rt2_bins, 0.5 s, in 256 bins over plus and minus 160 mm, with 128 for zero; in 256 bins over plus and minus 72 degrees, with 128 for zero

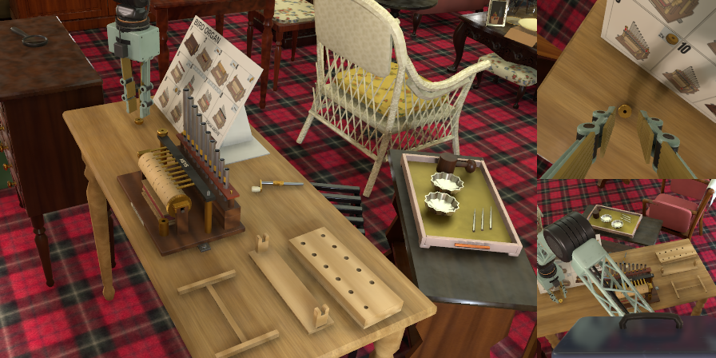R 760 449 840, -1 -2 -100, 47 -88 1, 38. Camera 295 -1013 1648, 44 69 -57, 86 -50 7

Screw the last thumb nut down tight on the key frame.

0 128 131 125 128 128 130 200
